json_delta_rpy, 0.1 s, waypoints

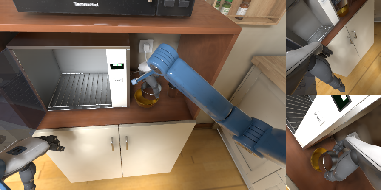R 734 0 924, 8 -26 -96, 96 30 0, 94, tips 21 9 177, 34 125 178, 9 124 178, -15 61 79, -31 59 72. L 424 439 814, 1 0 -100, -94 34 -1, 136, tips 21 16 175, 30 -149 177, 6 -149 178, -18 -150 173, -40 -147 146. Camera 166 146 1445, 70 -13 -71, -12 -99 6

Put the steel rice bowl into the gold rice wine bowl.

{"right": {"position": {"x": 10.5, "y": 18.3, "z": -7.1}, "rotation": {"roll": 1.0, "pitch": -0.6, "yaw": -0.7}, "grip": 0.59, "thumb": {"thumb_x": 0.7, "thumb_y": 12.4, "thumb_z": 0.3}, "index": {"index_x": -0.7, "index_y": -8.4, "index_z": 0.1}, "middle": {"middle_x": 0.0, "middle_y": -6.1, "middle_z": -0.4}, "ring": {"ring_x": -0.3, "ring_y": 0.5, "ring_z": -0.4}, "little": {"little_x": 0.7, "little_y": -0.1, "little_z": 0.0}}, "left": {"position": {"x": -0.7, "y": 0.1, "z": 0.0}, "rotation": {"roll": 0.0, "pitch": -0.1, "yaw": 0.0}, "thumb": {"thumb_x": -0.1, "thumb_y": -0.1, "thumb_z": 0.0}, "index": {"index_x": 0.0, "index_y": 0.1, "index_z": 0.0}, "middle": {"middle_x": 0.0, "middle_y": 0.1, "middle_z": 0.0}}}
